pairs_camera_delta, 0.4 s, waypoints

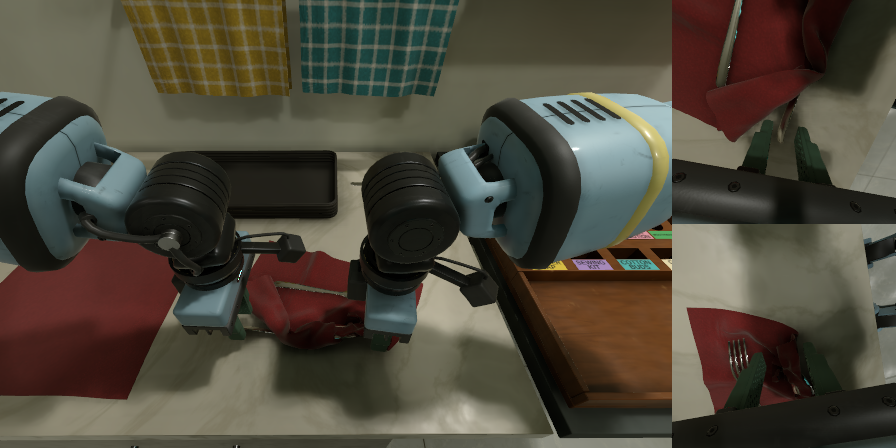R 59 134 387, 0 71 70, -14 70 -70, 44. L -132 131 395, 0 71 70, -3 70 -71, 26. Base. Head 0 45. Camera 1207, 0 -71 -71

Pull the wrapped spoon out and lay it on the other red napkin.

R: position x=+0 y=+17 z=+16 rotation rx=+0.1 ry=+0.0 rz=+0.1 | L: position x=+3 y=+14 z=+14 rotation rx=+0.0 ry=-0.1 rz=-0.3 | base forward=+0 left=+0 turn_left=+0.0
